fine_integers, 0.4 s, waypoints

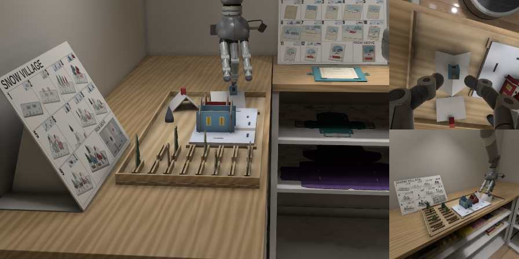R 542 -307 103, -1 7 -100, -12 99 7, 34, tips 0 -30 176, 30 125 157, 0 28 178, -30 124 157. Base. Camera 524 1552 531, 7 -95 -31, -100 -7 -2
54187,-30685,10345,1954,-31294,-1028,3416,0,-2967,17566,3034,12478,15692,0,2779,17804,-3034,12443,15729,0,0,0

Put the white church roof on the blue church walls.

54168,-30707,7608,1961,-31293,-1026,3438,0,-2982,17561,3034,12487,15718,0,2792,17798,-3034,12449,15750,3,1,1
